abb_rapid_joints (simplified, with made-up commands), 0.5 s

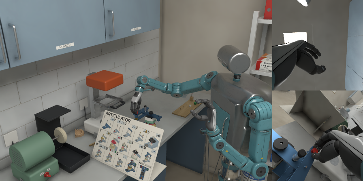R joints 49 45 -18 80 73 -84 -34, 549 -353 1061, 1 3 -100, 72 69 3, 13, tips 15 33 124, 24 62 125, 6 62 125. L joints 0 8 -1 138 6 25 -5, 384 216 1344, 85 -7 52, 53 9 -84, 36, tips 15 -21 124, 24 -72 126, 6 -72 125. Torso joints 386. Base. Camera 890 1261 1896, -19 -90 -38, -98 21 -2
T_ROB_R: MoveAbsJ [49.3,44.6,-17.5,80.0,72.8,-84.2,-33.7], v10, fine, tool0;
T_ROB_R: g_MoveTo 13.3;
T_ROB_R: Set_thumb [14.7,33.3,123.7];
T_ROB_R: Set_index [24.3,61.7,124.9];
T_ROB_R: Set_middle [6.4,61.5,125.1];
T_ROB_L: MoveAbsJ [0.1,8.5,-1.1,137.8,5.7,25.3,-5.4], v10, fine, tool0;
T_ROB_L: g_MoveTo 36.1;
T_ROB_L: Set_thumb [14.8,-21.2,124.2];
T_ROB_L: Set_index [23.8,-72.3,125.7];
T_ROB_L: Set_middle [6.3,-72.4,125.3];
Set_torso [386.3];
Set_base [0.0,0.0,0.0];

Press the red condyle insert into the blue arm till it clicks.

T_ROB_R: MoveAbsJ [49.3,44.5,-17.6,79.8,72.7,-84.2,-33.8], v10, fine, tool0;
T_ROB_R: g_MoveTo 20.4;
T_ROB_R: Set_thumb [14.5,29.1,124.1];
T_ROB_R: Set_index [24.5,64.7,125.2];
T_ROB_R: Set_middle [6.3,64.4,125.5];
